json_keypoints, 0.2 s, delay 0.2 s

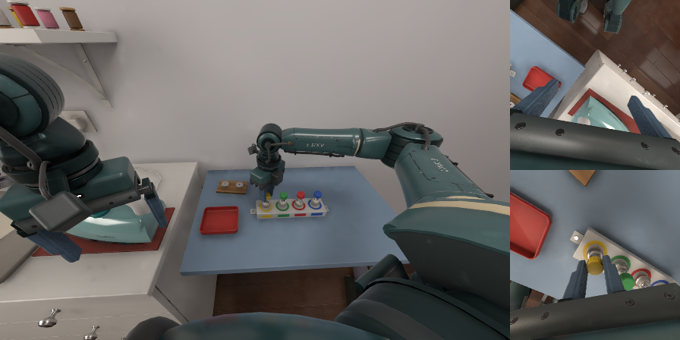R 438 -265 84, 0 0 -100, 32 -95 0, 25. L 343 75 247, 0 0 -100, 0 100 0, 110. Base. Camera 106 -41 493, 70 -38 -61, -48 -88 0
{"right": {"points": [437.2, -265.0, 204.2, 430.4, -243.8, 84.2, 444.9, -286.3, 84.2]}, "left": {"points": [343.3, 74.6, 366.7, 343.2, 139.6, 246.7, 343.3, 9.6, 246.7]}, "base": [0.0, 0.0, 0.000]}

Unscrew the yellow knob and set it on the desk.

{"right": {"points": [437.6, -264.0, 204.3, 420.3, -258.6, 84.2, 454.9, -271.2, 84.3]}, "left": {"points": [343.3, 74.6, 366.7, 343.3, 139.6, 246.7, 343.3, 9.6, 246.7]}, "base": [-0.2, 0.2, 0.000]}
